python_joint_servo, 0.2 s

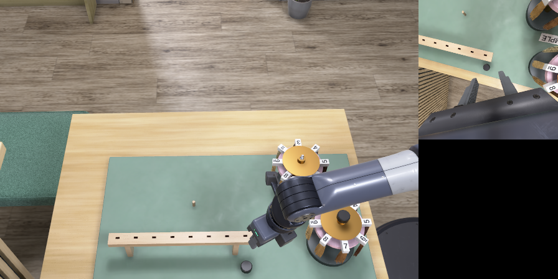R joints -12 52 44 -9 76 -106, 687 95 181, 18 -12 -98, -87 -49 -10, 48. Torso joints 398. Base. Camera 821 539 1144, -1 -60 -80, -100 3 0
arm.servo_j([-0.203, 0.901, 0.767, -0.158, 1.321, -1.846])
arm.gripper.move(0.048)
torso.move(0.398)
base.move(0.000, 0.000, 0.000)

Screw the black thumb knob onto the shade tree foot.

arm.servo_j([-0.186, 0.980, 0.668, -0.111, 1.389, -1.733])
